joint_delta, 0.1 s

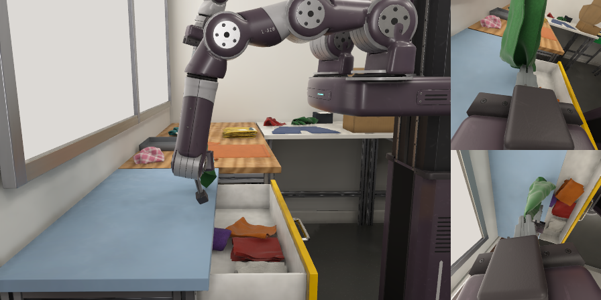R joints -20 8 24 98 -11 34 100, 470 -66 1141, 29 0 -96, -91 -31 -27, 2. L joints 2 84 6 79 -94 -79 14, 459 -17 909, -1 -98 -20, -100 0 6, 2. Torso joints 812. Base. Camera 376 994 1136, 1 -98 -19, -100 -1 -1

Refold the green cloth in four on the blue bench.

R511495502508528488471501 L506478504520493514494501 B500500500
